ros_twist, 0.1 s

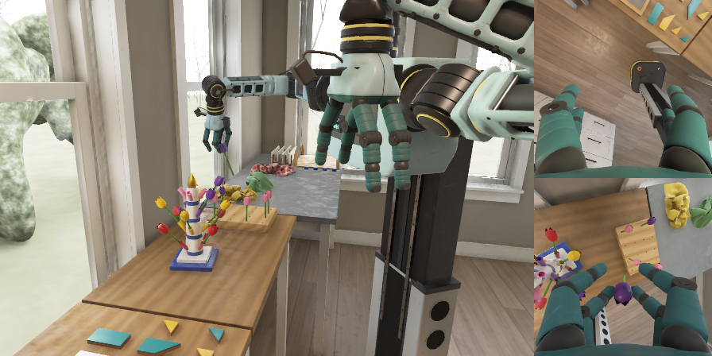R 318 -567 373, -11 -34 -93, -70 -64 32, 40, tips 19 -28 131, 19 28 131, -19 18 131, -19 -19 132. L 297 331 502, 0 0 -100, 0 -100 0, 112, tips 19 66 131, 19 -66 131, -19 -66 131, -19 66 131. Base. Camera 537 721 604, -29 -92 -26, -95 30 1

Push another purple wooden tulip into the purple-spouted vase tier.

right_twist: {linear: {x: -0.007, y: -0.001, z: 0.005}, angular: {x: 0.00, y: 0.00, z: 0.00}}
right_gripper: {position: 0.041}
right_thumb: {thumb_x: 0.000, thumb_y: 0.000, thumb_z: 0.000}
right_index: {index_x: 0.000, index_y: 0.000, index_z: 0.000}
right_middle: {middle_x: 0.000, middle_y: 0.000, middle_z: 0.000}
right_ring: {ring_x: 0.000, ring_y: 0.000, ring_z: 0.000}
left_twist: {linear: {x: 0.000, y: 0.000, z: 0.000}, angular: {x: 0.00, y: 0.00, z: 0.00}}
left_gripper: {position: 0.112}
left_thumb: {thumb_x: 0.000, thumb_y: 0.000, thumb_z: 0.000}
left_index: {index_x: 0.000, index_y: 0.000, index_z: 0.000}
left_middle: {middle_x: 0.000, middle_y: 0.000, middle_z: 0.000}
left_ring: {ring_x: 0.000, ring_y: 0.000, ring_z: 0.000}
cmd_vel: {linear: {x: 0.000, y: 0.000}, angular: {z: 0.00}}
